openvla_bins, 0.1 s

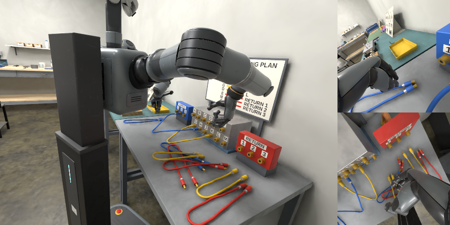R 200 12 753, -66 24 71, 28 96 -6, 48, tips 17 14 123, 26 79 124, 6 79 125, -13 40 67. L -80 -18 1259, 5 91 41, 43 35 -83, 0, tips 17 -42 124, 24 -57 125, 6 -51 125, -13 -40 67. Base. Camera 1279, 8 -95 -30

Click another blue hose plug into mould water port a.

128 128 128 128 128 128 128 128 128 128 128 128 128 128 128 128 128 128 128 116 120 121 126 126 130 0 128 128 128 128 129 128 128 128 128 128 128 128 128 128 128
